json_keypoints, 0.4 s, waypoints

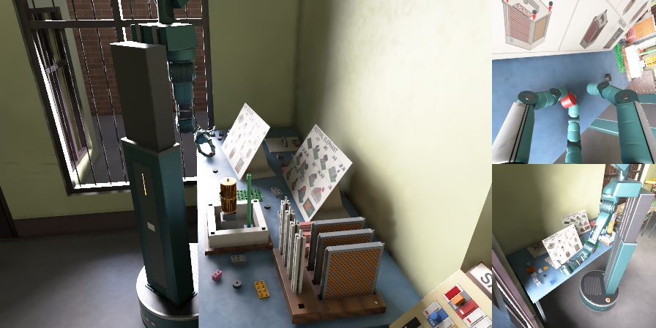R 374 144 783, -25 -79 -56, -91 -1 41, 31, tips 0 -21 152, 28 16 153, -16 9 154. Base. Camera -873 -1051 1565, 71 54 -44, 60 -80 -1
{"arm": {"points": [404.0, 238.7, 850.3, 397.8, 144.0, 772.5, 351.2, 143.6, 793.4], "thumb": [0.0, -20.7, 151.6], "index": [28.4, 16.4, 152.5], "middle": [-15.6, 9.0, 153.9]}, "base": [0.0, 0.0, 0.000]}

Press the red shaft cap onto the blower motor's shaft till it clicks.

{"arm": {"points": [404.1, 238.9, 848.1, 396.1, 144.2, 771.1, 353.0, 143.9, 790.5], "thumb": [0.0, -18.2, 150.3], "index": [27.9, 15.8, 152.4], "middle": [-12.4, 7.6, 152.4]}, "base": [-0.2, 0.0, 0.000]}
